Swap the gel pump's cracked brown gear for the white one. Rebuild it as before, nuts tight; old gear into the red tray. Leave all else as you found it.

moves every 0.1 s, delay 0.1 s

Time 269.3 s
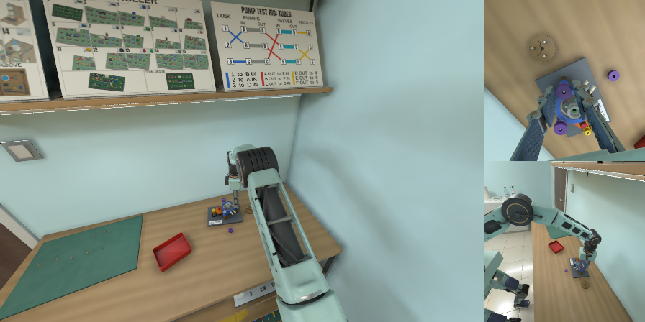C531 R492663414500600500519500402031e510555337

R500499501500445500500
R499500500500445500500
R500500500500444500500e516502504
R501500500500444500500
R500500500500444500500
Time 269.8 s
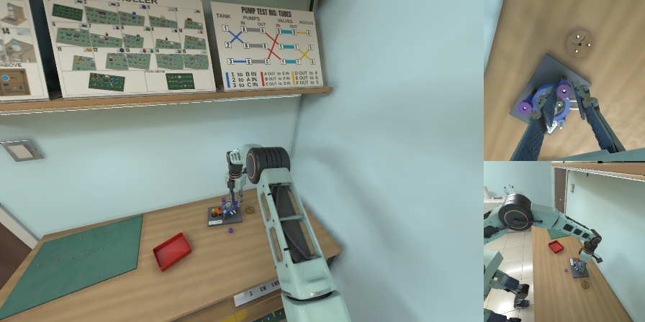C531 R492663414500600500594500467031e517555338

R499500500499445500500
R500501500499444500500
R501501500500445500500
R501500499500444500500
R499499500500444501500
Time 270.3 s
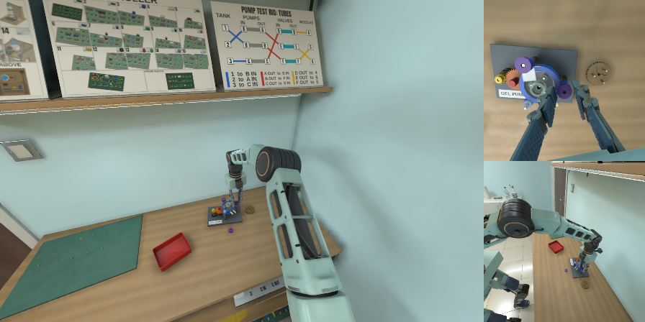C531 R492663414500600500576500564031e524557340

R500500501500444501500
R501501501500445500500
R500501500500445500500
R499500500500444500500e513508504
R500499500500444500500
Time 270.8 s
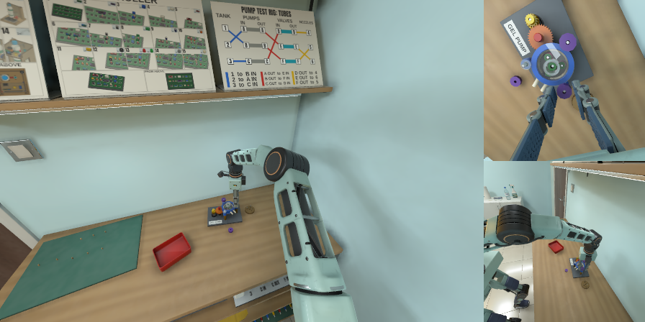C531 R492663414500600500483500599031e530560342

R500500500500444500500
R500500500500446500500
R500500500500449500500
R500501500500458500500
R499500500500470500500
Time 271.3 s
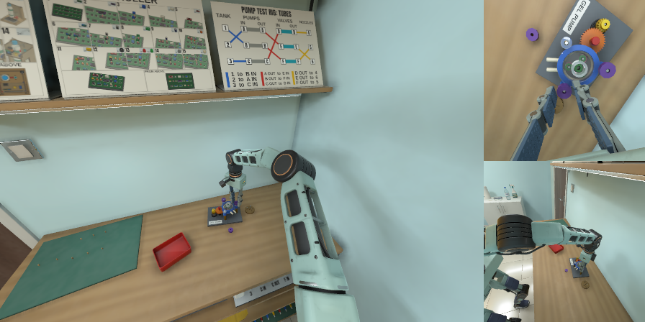C531 R492663414500600500408500540031e535564343

R500500500500483500500
R500500500500493500500
hold
hold
hold
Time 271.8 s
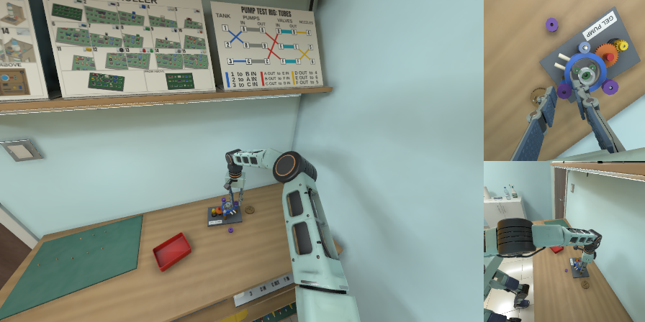C531 R492663414500600500402500519031e535564343

R501500500500500500469
hold
R500500500
hold
hold
hold
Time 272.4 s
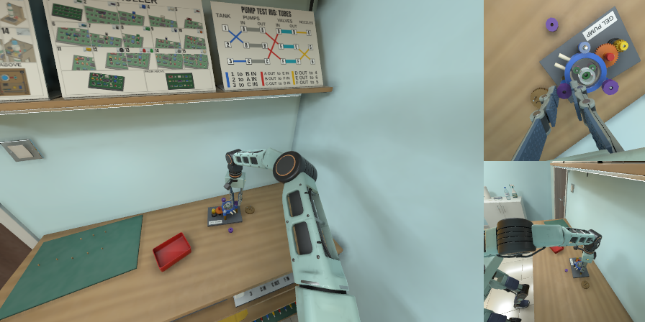C531 R492663414500600500402500519023e535564343

R500500500500513500500
R500500500500535500500
R500501500500550500500
R500501500500555500500e493495498
R500501500500555500500
